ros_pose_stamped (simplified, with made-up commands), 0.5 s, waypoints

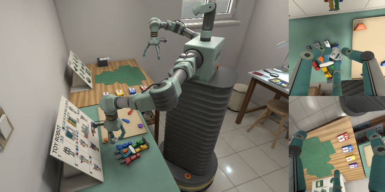R 441 -101 310, 0 0 -100, 0 100 0, 142, tips 0 -82 147, 71 41 147, -71 41 147. L 254 619 79, 0 0 -100, 97 -24 0, 28, tips 0 21 146, 20 -12 146, -19 -11 146. Base. Camera -230 1049 748, 47 -70 -54, -83 -55 -1
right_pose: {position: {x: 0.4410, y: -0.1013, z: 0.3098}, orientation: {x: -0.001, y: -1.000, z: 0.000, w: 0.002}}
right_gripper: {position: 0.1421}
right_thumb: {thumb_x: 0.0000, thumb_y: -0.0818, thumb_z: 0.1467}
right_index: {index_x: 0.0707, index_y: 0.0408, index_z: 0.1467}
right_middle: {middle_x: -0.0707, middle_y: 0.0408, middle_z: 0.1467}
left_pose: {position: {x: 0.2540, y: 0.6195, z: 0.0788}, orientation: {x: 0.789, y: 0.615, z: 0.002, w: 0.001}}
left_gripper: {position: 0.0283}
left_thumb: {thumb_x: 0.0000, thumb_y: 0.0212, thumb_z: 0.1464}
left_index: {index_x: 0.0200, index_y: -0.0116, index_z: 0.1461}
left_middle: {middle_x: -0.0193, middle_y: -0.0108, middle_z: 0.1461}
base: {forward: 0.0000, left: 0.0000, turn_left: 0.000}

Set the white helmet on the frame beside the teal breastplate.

right_pose: {position: {x: 0.4412, y: -0.1014, z: 0.3097}, orientation: {x: -0.001, y: -1.000, z: 0.001, w: 0.002}}
left_pose: {position: {x: 0.2041, y: 0.6595, z: 0.0486}, orientation: {x: 0.947, y: 0.321, z: 0.002, w: 0.000}}
left_gripper: {position: 0.0132}
left_thumb: {thumb_x: 0.0000, thumb_y: 0.0167, thumb_z: 0.1442}
left_index: {index_x: 0.0153, index_y: -0.0088, index_z: 0.1440}
left_middle: {middle_x: -0.0139, middle_y: -0.0083, middle_z: 0.1440}
